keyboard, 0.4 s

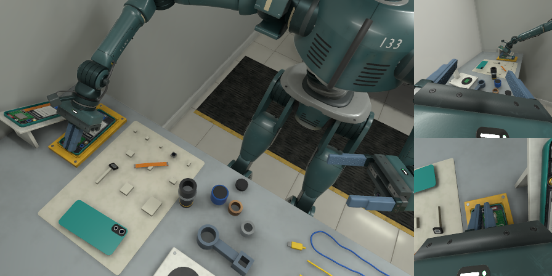R -297 742 482, -33 79 -52, -84 0 54, 8. L 313 497 283, -100 7 4, 7 36 93, 110. Base. Camera 773, 9 81 58, 99 -11 0

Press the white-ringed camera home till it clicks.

R> r2 z4
